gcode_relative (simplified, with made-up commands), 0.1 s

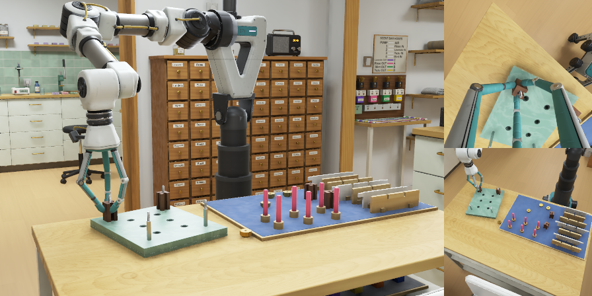R 360 -665 815, -2 6 -100, 2 100 5, 16, tips 0 -13 197, 15 5 198, -15 5 199. Base. Camera 1464 -1134 1145, -80 58 -16, 59 81 0

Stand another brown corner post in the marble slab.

G91 G1 X1.6 Y-1.2 Z1.0 A0.0 B0.0 C0.0 S1.1
M100 (thumb) 0.0 -2.0 1.0
M100 (index) 8.0 1.0 2.0
M100 (middle) -6.0 3.0 2.0
